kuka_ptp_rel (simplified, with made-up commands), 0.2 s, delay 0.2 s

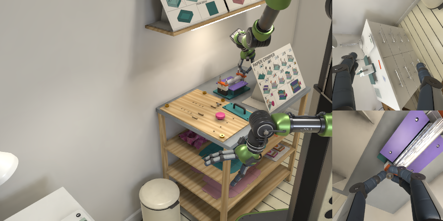R joints 90 31 48 -37 -88 -73, 15 -760 124, 4 -1 -100, 97 -22 4, 5, tips 0 -10 145, 12 11 146, -12 13 146. L joints -5 -26 121 0 -85 0, 416 191 198, 76 -7 -65, -64 6 -76, 126, tips 0 75 145, 12 -74 147, -12 -74 147. Torso joints 838. Base. Camera 657 1027 996, -6 -85 -52, -99 10 -6

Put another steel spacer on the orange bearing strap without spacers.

R: PTP_REL {A1 -0.04, A2 0.08, A3 -0.37, A4 -0.01, A5 0.21, A6 0.21}
R: GRIP(0.0)
